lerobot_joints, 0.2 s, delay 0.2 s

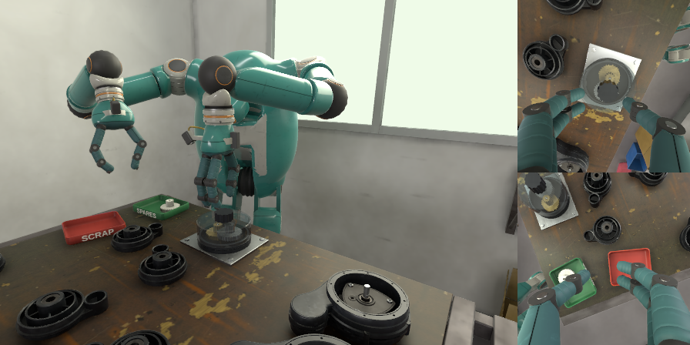R joints 57 57 -33 110 -106 91 -79, 487 -196 151, 24 23 -94, 68 -73 0, 38, tips 0 -28 146, 12 27 146, -12 27 146. L joints 81 27 -52 69 -110 101 -143, 545 61 113, 1 1 -100, -96 26 -1, 54, tips 0 36 146, 12 -35 146, -12 -35 146. Torso joints 482. Base. Camera 1113 226 325, -95 -15 -27, -15 99 1
{"right_j1.pos": 57.1, "right_j2.pos": 57.3, "right_j3.pos": -32.8, "right_j4.pos": 109.8, "right_j5.pos": -105.7, "right_j6.pos": 91.1, "right_j7.pos": -79.1, "right_grip.pos": 30, "right_thumb_x.pos": 0.0, "right_thumb_y.pos": -28.3, "right_thumb_z.pos": 145.6, "right_index_x.pos": 11.5, "right_index_y.pos": 26.5, "right_index_z.pos": 146.2, "right_middle_x.pos": -11.5, "right_middle_y.pos": 26.5, "right_middle_z.pos": 146.2, "left_j1.pos": 80.9, "left_j2.pos": 26.6, "left_j3.pos": -52.3, "left_j4.pos": 68.8, "left_j5.pos": -110.4, "left_j6.pos": 100.8, "left_j7.pos": -142.7, "left_grip.pos": 43, "left_thumb_x.pos": 0.0, "left_thumb_y.pos": 36.0, "left_thumb_z.pos": 145.6, "left_index_x.pos": 11.5, "left_index_y.pos": -34.7, "left_index_z.pos": 146.5, "left_middle_x.pos": -11.5, "left_middle_y.pos": -34.7, "left_middle_z.pos": 146.5, "t1.pos": 481.9, "forward.pos": 0.0, "left.pos": 0.0, "turn_left.pos": 0.0}

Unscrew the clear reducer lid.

{"right_j1.pos": 57.1, "right_j2.pos": 57.3, "right_j3.pos": -32.8, "right_j4.pos": 109.8, "right_j5.pos": -105.7, "right_j6.pos": 91.1, "right_j7.pos": -79.1, "right_grip.pos": 30, "right_thumb_x.pos": 0.0, "right_thumb_y.pos": -28.4, "right_thumb_z.pos": 145.1, "right_index_x.pos": 11.5, "right_index_y.pos": 27.3, "right_index_z.pos": 146.1, "right_middle_x.pos": -11.5, "right_middle_y.pos": 27.3, "right_middle_z.pos": 146.1, "left_j1.pos": 80.3, "left_j2.pos": 27.1, "left_j3.pos": -52.8, "left_j4.pos": 69.8, "left_j5.pos": -110.3, "left_j6.pos": 100.2, "left_j7.pos": -145.5, "left_grip.pos": 30, "left_thumb_x.pos": 0.0, "left_thumb_y.pos": 28.5, "left_thumb_z.pos": 144.6, "left_index_x.pos": 11.5, "left_index_y.pos": -29.2, "left_index_z.pos": 146.0, "left_middle_x.pos": -11.5, "left_middle_y.pos": -29.2, "left_middle_z.pos": 146.0, "t1.pos": 481.9, "forward.pos": -0.2, "left.pos": 0.1, "turn_left.pos": 0.0}
